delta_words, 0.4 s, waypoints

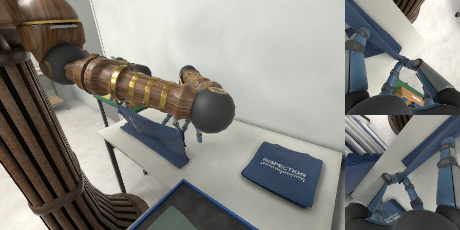R 5 479 728, -18 97 -18, 68 26 69, 0, tips 0 -9 180, 128 0 171, 1 10 180, -116 0 177. L -439 479 1167, -18 96 -19, -68 -26 -69, 0, tips 0 7 180, 115 0 177, 1 -11 180, -116 0 177. Base. Camera 694, -4 47 88, 100 8 0

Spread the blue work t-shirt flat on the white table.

R left 17 up 23 near 18 tipnear 1 tipleft 1 open 1t500527482i501500499m500463473r500500500 L left 17 up 23 near 18 tipnear 1 tipleft 1t500474483m499536474r500500500
